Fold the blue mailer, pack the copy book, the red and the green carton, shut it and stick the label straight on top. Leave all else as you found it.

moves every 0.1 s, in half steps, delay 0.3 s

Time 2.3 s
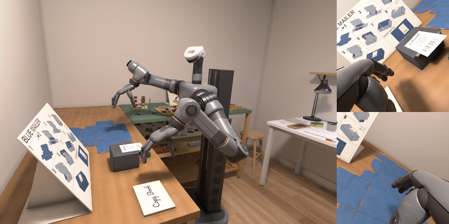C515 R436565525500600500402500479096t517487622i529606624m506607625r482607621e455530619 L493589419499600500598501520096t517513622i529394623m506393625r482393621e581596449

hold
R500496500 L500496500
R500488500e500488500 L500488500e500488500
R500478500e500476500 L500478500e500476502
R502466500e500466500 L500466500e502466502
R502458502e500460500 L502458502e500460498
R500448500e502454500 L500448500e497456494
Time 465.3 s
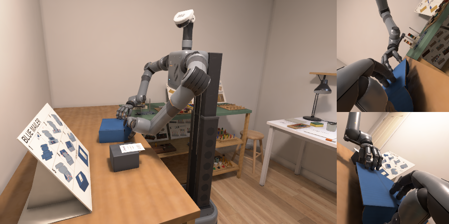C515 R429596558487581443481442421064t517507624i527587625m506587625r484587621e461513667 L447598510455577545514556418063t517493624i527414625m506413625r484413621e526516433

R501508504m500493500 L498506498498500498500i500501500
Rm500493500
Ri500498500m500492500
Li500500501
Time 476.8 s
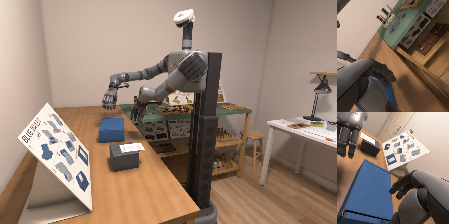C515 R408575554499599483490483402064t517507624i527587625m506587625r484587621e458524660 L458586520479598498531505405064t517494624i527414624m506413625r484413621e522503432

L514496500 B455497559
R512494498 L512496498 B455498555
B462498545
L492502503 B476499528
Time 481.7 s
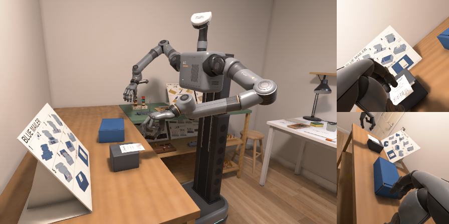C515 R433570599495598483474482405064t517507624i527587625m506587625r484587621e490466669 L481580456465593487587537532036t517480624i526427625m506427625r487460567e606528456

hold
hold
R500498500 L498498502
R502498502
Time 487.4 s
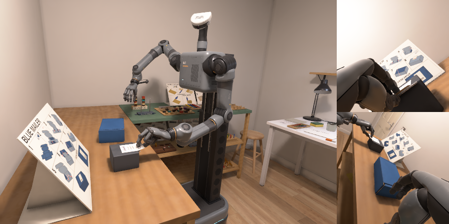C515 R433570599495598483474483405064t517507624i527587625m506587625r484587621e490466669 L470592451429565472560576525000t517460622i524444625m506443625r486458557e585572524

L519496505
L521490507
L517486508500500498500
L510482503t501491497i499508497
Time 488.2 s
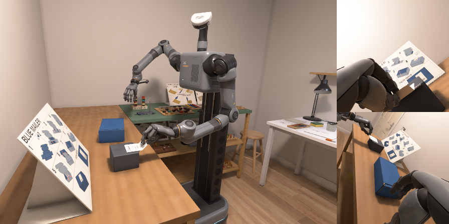C515 R434570599495598483474483405064t517507624i527587625m506587625r484587621e490466669 L475588452430566471561575525000t517460623i524447624m506446623r486457556e593570522

L502440502501500496500
L502442502501502496500
L502448502e533436392
L500468502502500498500e515458437
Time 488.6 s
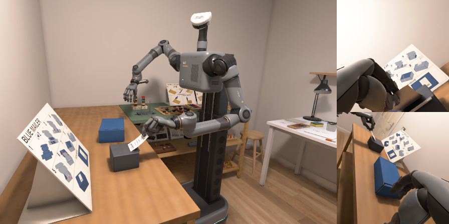C515 R434570599495598483474483405064t517507624i527587625m506587625r484587621e490466669 L476578453432568472563574526000t517460623i524447624m506446623r486457556e604566506

L500488502
hold
L502500500i499507497m500502500
R497502490t500501500i500498500m500497500r500497500 L497500505
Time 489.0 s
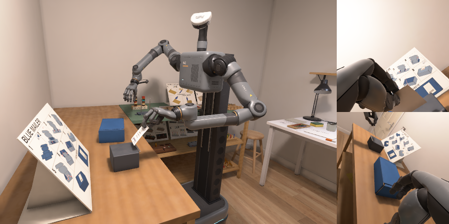C515 R433570599495598483474483405064t517507624i527587625m506587625r484587621e490466669 L476570453433570473564572526000t517460623i524447624m506446623r486457556e611554483

R473510451502496500500t500506500i499493500m500492500r501492500 L471500537498504502500
R448518411504490499500t500510500i499489500m500488500r501488500 L444500575499508504500
R433522389504490499500t500509500i499489500m500488500r501488500 L428504591497508505500e443538512
R431522385502490500500t500509500i499489500m500495500r501493500e420610481 L425506594497508505500e436538517
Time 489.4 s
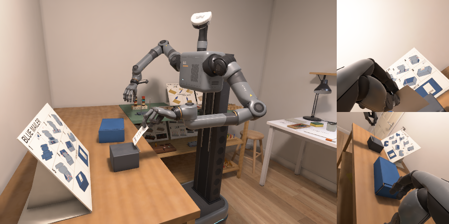C515 R433570597495599484475483405062t517507624i527586625m506585625r484586621e489466669 L475569455433569473564572526000t517460623i524448624m506446624r486457556e611554483

R433518385502490502500t500509500i499494500m500495500r500495500 L427504594499508504500e432536522
R437516384504490501500t500502499i500497499m500498499r500496500 L431502593501508506500e429534527
R437520384504490501500t501511497i499492498m500493499r500497500 L430504591499508504500e428530531
R437520388504490501500t500501500i500499500m500499500 L430504591499506504500e426526535
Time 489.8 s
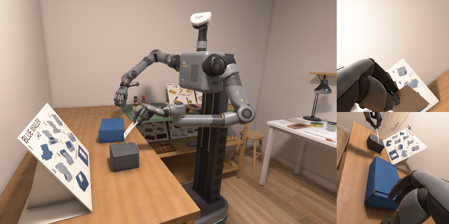C515 R419575574498599486483486403039t517518624i526572625m506574625r485573621e474486667 L460570474429566476563575521000t517460623i524448624m506446624r486457556e600562486

R448518409502492502500t500509499i500495500m500498500 L429502593499506504500e425520537
R462512435502496502500t499498501i500503501m500501501 L429502593501506504500e425516537
R481504466500498502500 L431500595500506502500e422510536
R496500488m500501500 L431502595500504502500e414498509
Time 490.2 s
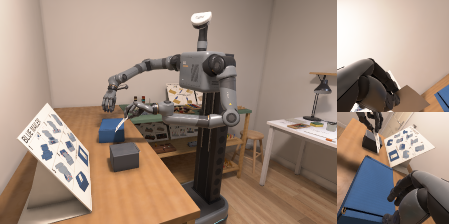C515 R406579551500599489490489401027t517525623i525567624m506569624r485570621e457505651 L445570494426564479561577517000t517460623i524448624m506446624r486457556e585568493

L429504597498504502500e400482478
R500500500 L430510591e394472469
L444514571500502500500e411472483
L463514548e444484504
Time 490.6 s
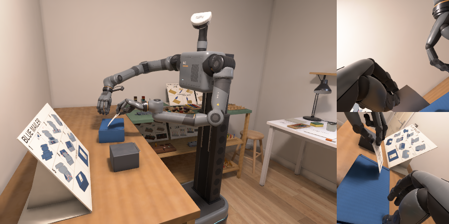C515 R403581544500599489492489401029t516524623i526569625m506570625r485570621e453510642 L429571515424562481560579515000t517460623i524448624m506446624r486457556e567570499

L483506525
L497500508
hold
L500500498
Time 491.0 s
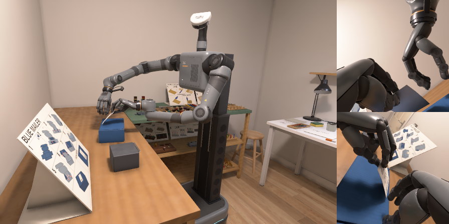C515 R402581544499599489492489401029t516524624i526569625m506570624r485570621e453510642 L419574529423562481560579514000t517460623i524448624m506446624r486457556e549565496

hold
hold
hold
R500500500
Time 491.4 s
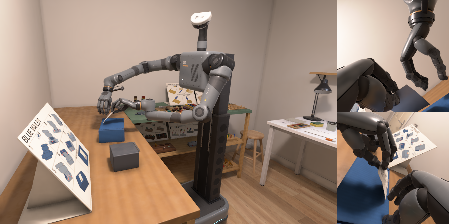C515 R402581544499599489492489401029t516524624i526569625m506570624r485570621e453510642 L419574529424562482560579514000t517460623i524448624m506446624r486457556e548565497

R500500500
hold
hold
L503510504500492502500
L503520508500484502500
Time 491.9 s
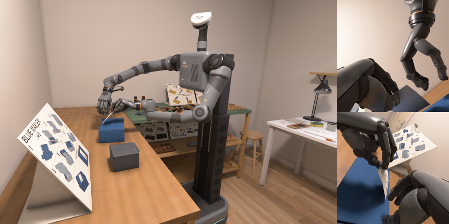C515 R402581544499599489492489401029t516524624i526569625m506570624r485570621e453510642 L418573529423562482560579514000t517460623i524448624m506446624r486457556e548565497

L507524509500486500500
L509522509500492500500
L513522504
L514522502
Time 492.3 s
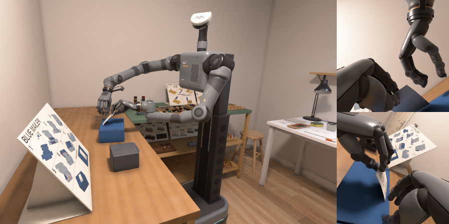C515 R402581544499599489492489401029t516524624i526569625m506570624r485570621e453510642 L419576530424561476558579518000t517460623i524448624m506446624r486457556e547566499

L514522502
L513520504
L511518504
L510518503
